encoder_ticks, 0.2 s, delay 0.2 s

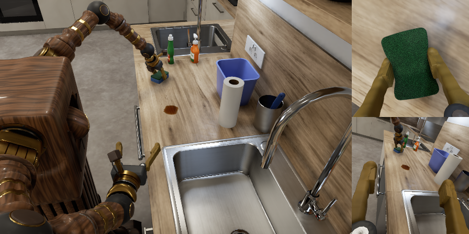R joints 146 55 -1 142 69 -44 1, 327 -128 1151, 28 96 -6, 96 -27 8, 100. L joints 126 52 -2 82 -83 -22 -111, 478 623 936, 31 31 -90, 72 -69 0, 50. Torso joints 483. Camera 342 -682 1730, 13 75 -64, 99 -17 0
3712,2672,2040,3658,2829,1552,2060,100,3485,2642,2024,2979,1109,1797,786,50,483

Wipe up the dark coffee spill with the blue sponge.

3716,2671,2039,3659,2830,1552,2063,100,3393,2549,2127,2919,1159,1746,819,48,481
